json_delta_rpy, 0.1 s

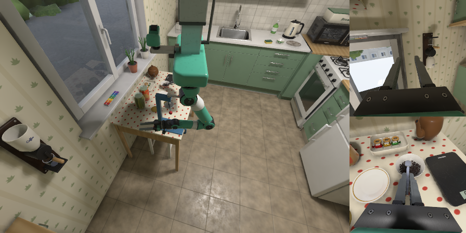R 186 -569 85, 69 -39 -62, -53 -84 -6, 8. L 318 228 285, 99 8 -10, -8 100 0, 38. Base. Camera 35 907 1174, 4 -66 -75, -100 -6 0

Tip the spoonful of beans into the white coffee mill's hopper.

{"right": {"position": {"x": -1.0, "y": 1.1, "z": 1.8}, "rotation": {"roll": 2.7, "pitch": 2.8, "yaw": -0.2}, "grip": 0.00}}
